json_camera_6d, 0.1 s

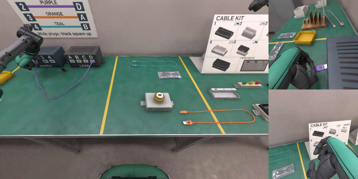R 335 -231 281, -34 39 86, 62 -59 51, 11, tips 17 29 106, 17 65 107, 6 43 74, -10 40 66, -21 39 60. L -585 -141 574, -16 34 92, 90 -33 28, 0, tips 18 -39 107, 20 -49 108, 7 -45 63, -10 -43 55, -22 -42 51. Base. Head 0 35. Camera 388, 0 -65 -76
{"right": {"position": [0.335, -0.231, 0.281], "rotation": [-0.706, -0.707, 0.043, 0.624, -0.591, 0.511], "gripper": 0.011, "thumb": [0.017, 0.029, 0.106], "index": [0.017, 0.065, 0.107], "middle": [0.006, 0.043, 0.074], "ring": [-0.010, 0.040, 0.066], "little": [-0.021, 0.039, 0.060]}, "left": {"position": [-0.585, -0.141, 0.574], "rotation": [-0.403, -0.879, 0.256, 0.901, -0.331, 0.281], "gripper": 0.000, "thumb": [0.018, -0.039, 0.107], "index": [0.020, -0.049, 0.108], "middle": [0.007, -0.045, 0.063], "ring": [-0.010, -0.043, 0.055], "little": [-0.022, -0.042, 0.051]}, "base": [0.000, 0.000, 0.000], "head": [-0.001, 0.618]}

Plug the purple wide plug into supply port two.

{"right": {"position": [0.334, -0.231, 0.281], "rotation": [-0.706, -0.707, 0.044, 0.624, -0.591, 0.510], "gripper": 0.011, "thumb": [0.017, 0.028, 0.106], "index": [0.017, 0.065, 0.108], "middle": [0.006, 0.043, 0.074], "ring": [-0.010, 0.040, 0.066], "little": [-0.021, 0.039, 0.059]}, "left": {"position": [-0.590, -0.142, 0.575], "rotation": [-0.321, -0.905, 0.279, 0.938, -0.264, 0.224], "gripper": 0.000, "thumb": [0.020, -0.058, 0.094], "index": [0.023, -0.032, 0.093], "middle": [0.007, -0.045, 0.063], "ring": [-0.010, -0.044, 0.055], "little": [-0.021, -0.041, 0.051]}, "base": [0.000, 0.000, 0.000], "head": [-0.001, 0.617]}
